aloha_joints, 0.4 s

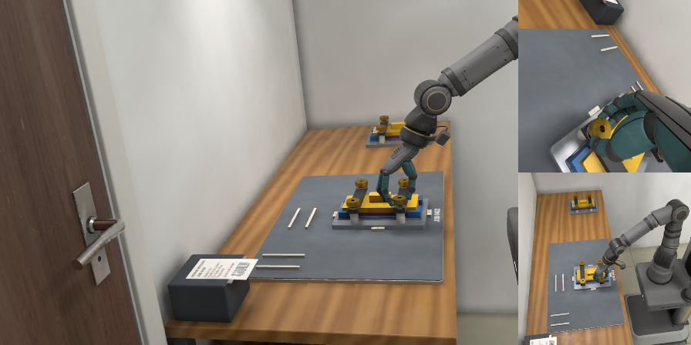R joints 129 17 136 133 -15 33 4, 389 44 840, -17 -2 -99, 96 22 -17, 23, tips 13 31 103, 20 68 105, 5 67 105. Torso joints 389. Base. Camera 285 1287 1338, 30 -90 -31, -95 -27 -14
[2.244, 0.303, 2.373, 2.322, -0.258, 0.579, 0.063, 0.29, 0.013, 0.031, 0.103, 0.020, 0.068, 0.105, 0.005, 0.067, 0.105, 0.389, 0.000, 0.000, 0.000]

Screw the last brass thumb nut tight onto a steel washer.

[2.206, 0.199, 2.547, 2.280, -0.674, 0.844, 1.378, 0.10, 0.014, 0.042, 0.099, 0.018, 0.061, 0.104, 0.006, 0.061, 0.104, 0.389, 0.000, 0.000, 0.000]
